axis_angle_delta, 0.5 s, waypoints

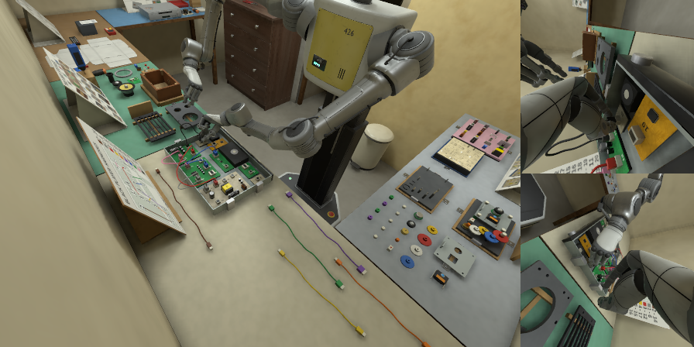R 500 -446 144, 58 1 -82, -1 100 1, 10, tips 15 32 134, 17 69 135, 7 47 80, -11 44 71. L 518 -314 37, 71 -7 -70, 4 100 -6, 3, tips 16 -35 134, 17 -61 136, 7 -48 68, -11 -47 60. Base. Camera 896 491 760, -47 -48 -74, -77 63 7

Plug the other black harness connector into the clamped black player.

right position: 0.0 0.0 0.0; gripper: 0.9; thumb: 0.0 -0.1 0.0; index: 0.0 0.0 0.0; middle: 0.0 0.0 0.0; ring: 0.0 0.0 0.0
left position: 0.0 0.0 -0.1; rotation: 0.07 0.95 -0.30 0.1; gripper: 1.4; thumb: -0.1 0.7 0.0; index: -0.1 -0.9 -0.2; middle: 0.0 0.1 0.7; ring: 0.0 0.1 0.6
base: 0.0 0.0 0.0
